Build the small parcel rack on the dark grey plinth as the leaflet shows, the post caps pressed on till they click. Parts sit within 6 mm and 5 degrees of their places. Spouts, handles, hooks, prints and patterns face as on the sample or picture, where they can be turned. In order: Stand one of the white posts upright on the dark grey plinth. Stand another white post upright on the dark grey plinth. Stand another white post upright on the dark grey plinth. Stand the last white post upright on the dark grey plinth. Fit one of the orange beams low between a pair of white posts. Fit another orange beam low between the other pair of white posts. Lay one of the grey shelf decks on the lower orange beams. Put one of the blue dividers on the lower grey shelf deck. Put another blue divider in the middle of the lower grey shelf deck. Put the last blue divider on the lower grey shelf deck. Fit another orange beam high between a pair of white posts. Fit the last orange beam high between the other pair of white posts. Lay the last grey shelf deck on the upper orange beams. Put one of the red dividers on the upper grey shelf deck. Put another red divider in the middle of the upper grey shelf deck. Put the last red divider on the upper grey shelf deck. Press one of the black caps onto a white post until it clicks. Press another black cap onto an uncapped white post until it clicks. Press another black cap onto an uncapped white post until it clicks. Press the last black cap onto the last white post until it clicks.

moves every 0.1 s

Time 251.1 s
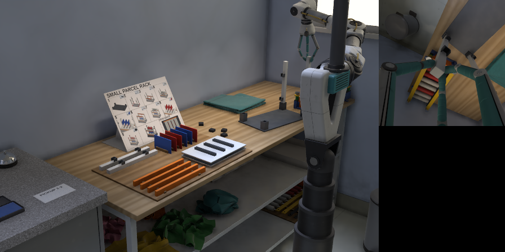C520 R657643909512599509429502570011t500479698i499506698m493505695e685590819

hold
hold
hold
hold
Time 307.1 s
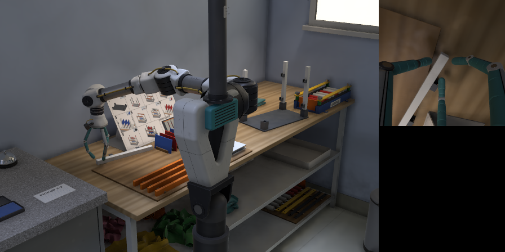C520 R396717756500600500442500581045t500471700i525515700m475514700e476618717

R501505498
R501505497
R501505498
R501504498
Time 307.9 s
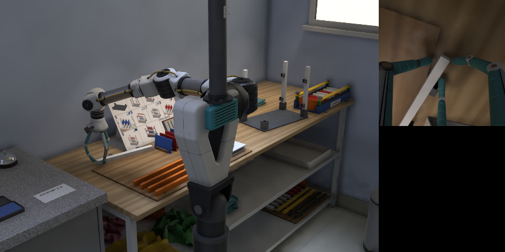C520 R396721756500600500442500581045t500471700i525515700m475514700e475621716

R501502498
hold
hold
R501499498
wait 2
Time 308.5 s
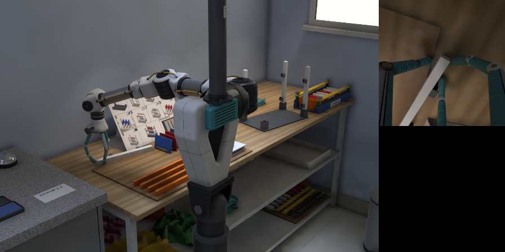C520 R396722756500600500442500581045t500471700i525515700m475514700e475622716

Rt500502500i499499500m502499500
Rt500506500i496497500m505497500
hold
Rt500506500i496497500m505497500
Rt500506500i496498500m505497500
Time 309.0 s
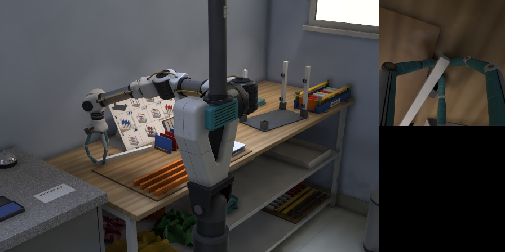C520 R396722756500600500442500581033t500478700i521512699m480511700e475622716

Rt500506500i496498500m505497500
Rt500501500i496498500m501500500
Ri496497500
Ri495497500
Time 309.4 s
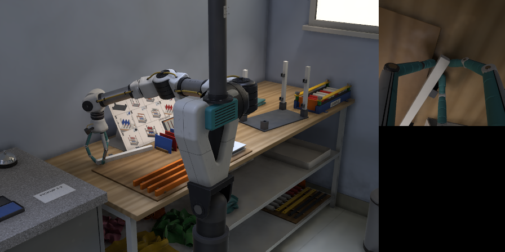C520 R395722756500600500442500581027t500479700i516510700m483511700e475622716

Ri495496499
Rt500512497i490493496m512492496
Rt500524491i476485488m527484488
Rt500535485i465477480m537477480
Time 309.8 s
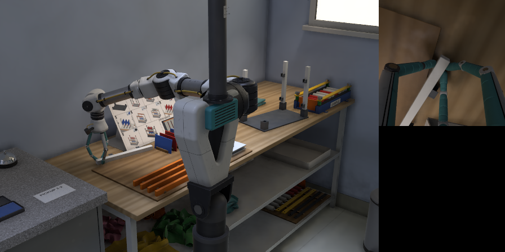C520 R396722756500600500442500581013t500482699i505509696m495509696e475622716

Rt500535484i471476482m528477483
Rt500535485i477474485m521475486
Rt500532487i478473485m521474486
Ri478472485m520474486
hold
Rt500533486i480472486m519474487
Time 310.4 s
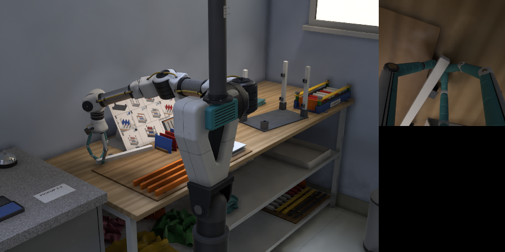C520 R395722756500600500442500581012t500482699i504508696m496508696e475622716

hold
Ri481472486m517474487
hold
R501499498i483472487m515474488
hold
Rt500535485i484472487m514474488
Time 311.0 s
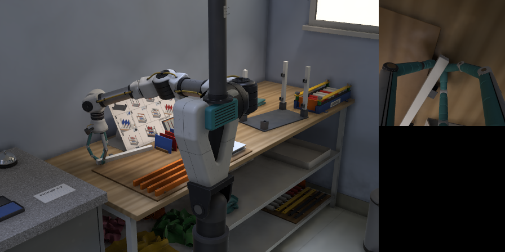C520 R395723756500600500442500581011t500480699i504507696m496507696e475622716

Ri485472487m513474489
hold
Rt500536485i486472488m512474490
Ri487471488m511474490
Rm510473490
hold
R502496498i489472488m508473490
R502490498
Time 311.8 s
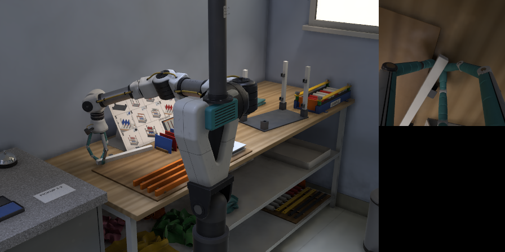C520 R395723756500600500442500581011t500479699i505505696m496506696e475622716

R503480499
R505464501
R508450502e514468512
R510439505500500501500e518461514
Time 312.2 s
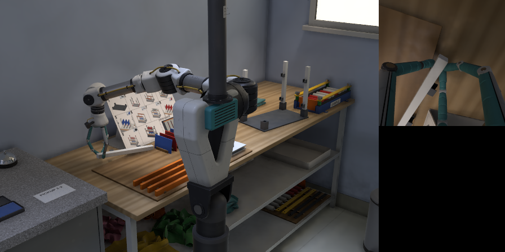C520 R397713757500600500442500581011t500479699i505505696m495505696e478616720

R514434507t500537486i472481483m528481483
R518433509499500501500
R521434512499500501500
R525435514498500502500e527468513
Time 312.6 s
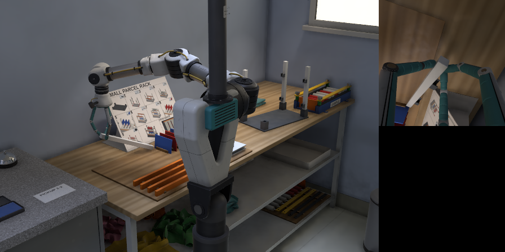C520 R402692761498600500442499581011t500481699i503508695m496507696e487602725

R527437516497500504500t500534486
R530438518495500506500
R532440520493500509500
R532442520491500512500
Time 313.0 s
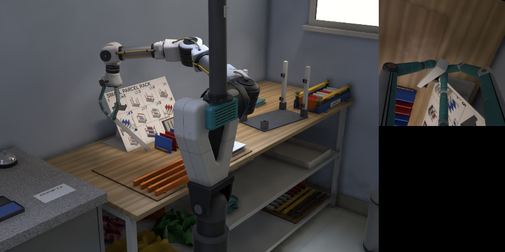C520 R410671767491599494442499581011t500481698i503508695m496508697e501592731

R530445518489500515500e544490514
R525449515487500517500e538494511
R521453512486500518500e533499509
R517455510486500519500e530502507
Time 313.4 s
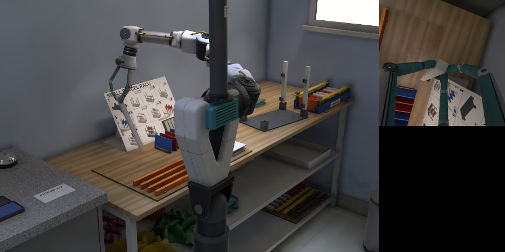C520 R418654772472594481442500581011t500481698i503508695m496508697e516589735

R516456509487500519500
R518456510487500518500
R523459513488500516500
R532468518491500512500
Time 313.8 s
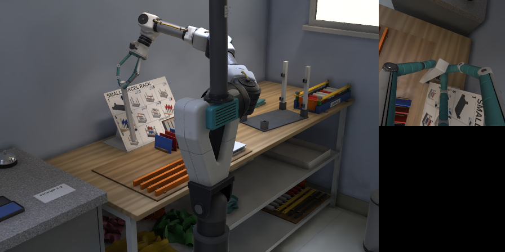C520 R423639775453582467442500581011t500481698i503508695m496508697e526590738

R537479521494500508500
R534489519
R525494513499499502500
hold
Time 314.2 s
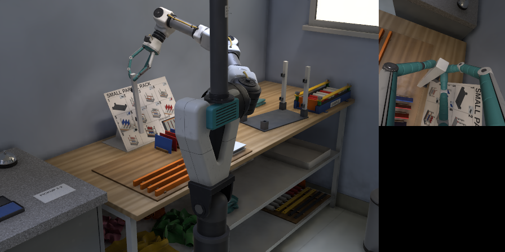C520 R434633782448576463442500581011t500481698i503508695m496508697e531592739

hold
R502498498
hold
hold
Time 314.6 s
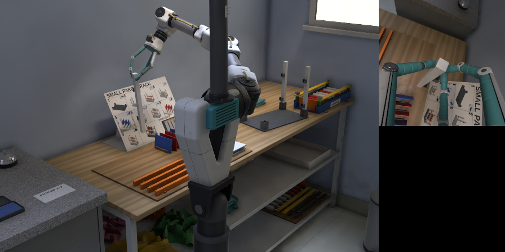C520 R435633783448576462441500581011t500481698i503508695m496508697e531592739

hold
R500498497
hold
R499498496
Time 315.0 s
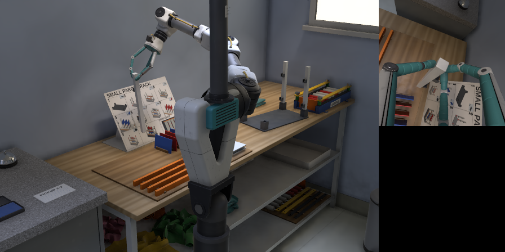C520 R435633783448576462441500581011t500481698i503508695m496508697e531592739

hold
hold
hold
hold
B500498500
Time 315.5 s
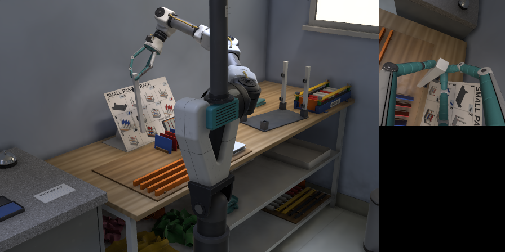C520 R434633783448576462441500581011t500481698i503508695m496508697e531592739

B499492500
B497484500
B496476500
B495468500
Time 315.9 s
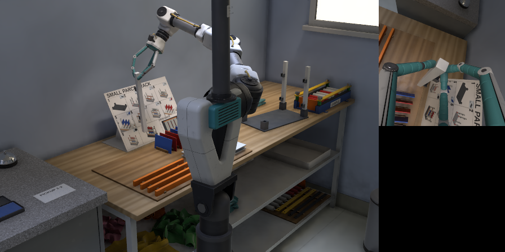C520 R438633786448577463441499581011t500481698i503508695m496508697e535592743

B494462500
B493456500
B492451499
B491446499
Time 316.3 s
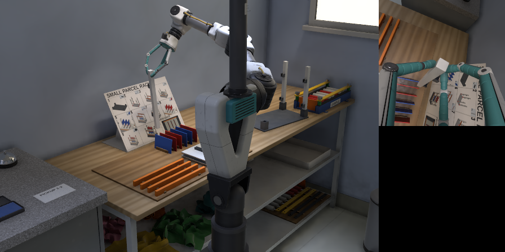C520 R453633799448577463441500581011t500481698i503508695m496508697e549592755

B490443500
B490440500
B490437499
B490435499
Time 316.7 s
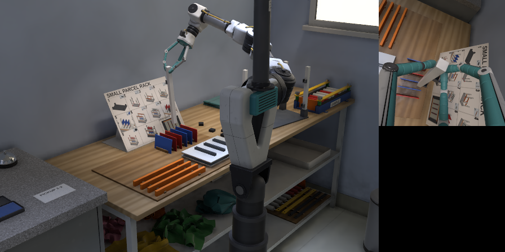C520 R473633817448576463442500581011t500481698i503508695m496508697e569592772

B489435500
B489435500
B490437499
B490439499
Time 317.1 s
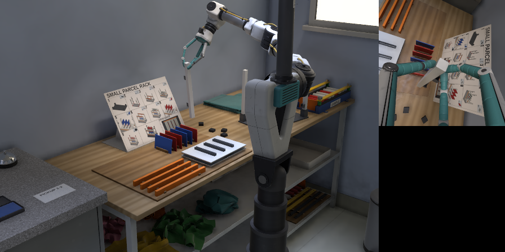C520 R495633836447576463442500581011t500481698i503508695m496508697e591592791

B490442500
B491446500
B492451500
B493457499
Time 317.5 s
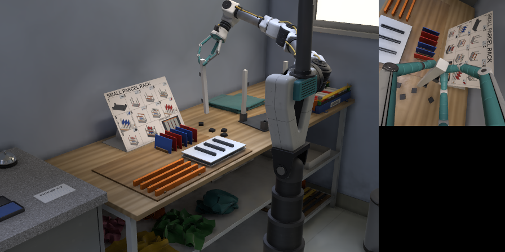C520 R513633852447576463442500581011t500481698i503508695m496508697e609592807

B494463499
B496469500
B497476500
B497484500
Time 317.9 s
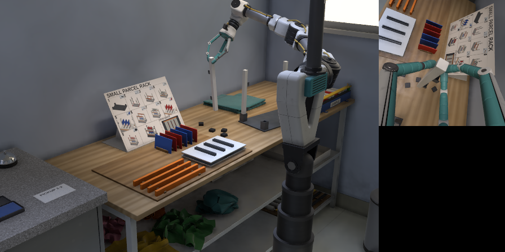C520 R523633860447576463442500581011t500481698i503508695m496508697e619591816

B498492500
hold
hold
hold
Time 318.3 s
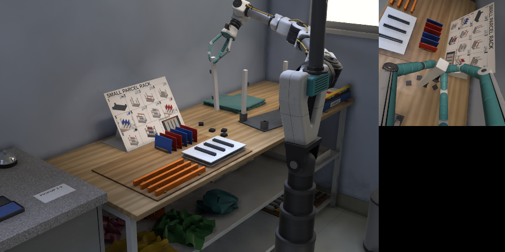C520 R525633862448577463442500581011t500481698i503508695m496508697e621591817

hold
hold
hold
hold
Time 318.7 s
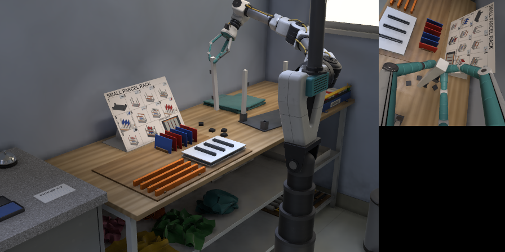C520 R525633862447576463442500581011t500481698i503508695m496508697e621592817

hold
hold
hold
R505498497500502500500
R510498497500505500500
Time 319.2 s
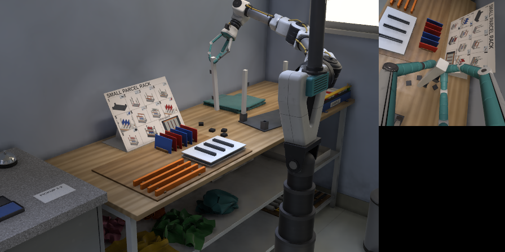C520 R525633862447576463442500582011t500481698i503508695m496508697e622592817

R520497496500511501500
R529496495500516501500
R536496494499520502500
R540496493499522502500
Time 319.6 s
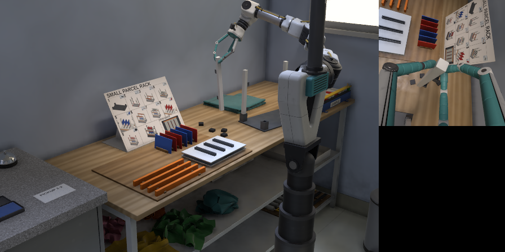C520 R533633862441576472456499590011t500481698i503508695m496508697e640594817

R540497493499523502500
R540497493499524502500
R540497492499524502500
R540498492499523502500
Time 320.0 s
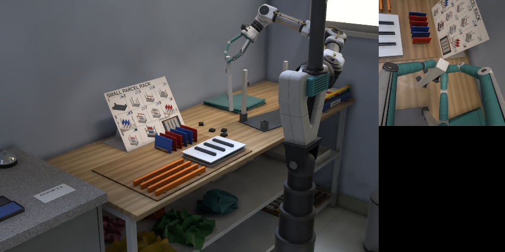C520 R546632861434574489482500598011t500481698i503508695m496508697e664600813

R539498492499523502500
R539498492500523502500
R539499492500524502500
R539499493500524502500
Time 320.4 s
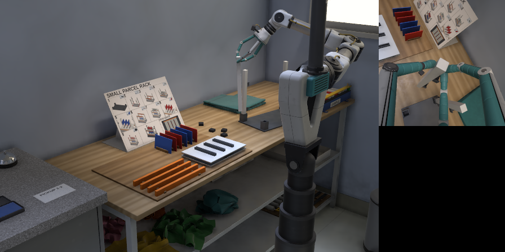C520 R559632861432573507510500600011t500481698i503508695m496508697e681607805

R538499493500524502500
R538499493500523501500
R538501493500523501500e529523474
R538502493500524501500
